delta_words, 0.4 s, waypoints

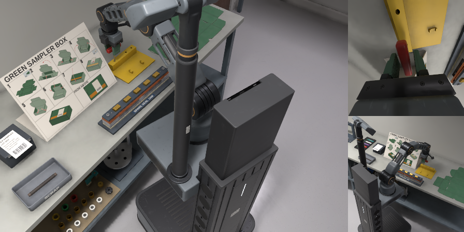R -255 1054 1245, 0 100 0, 78 0 -62, 35. Base. Camera 1168, 2 77 63, 100 -2 0

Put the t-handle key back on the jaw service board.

R right 7 up 44 near 5 tipaway 0 open 40 B500500500
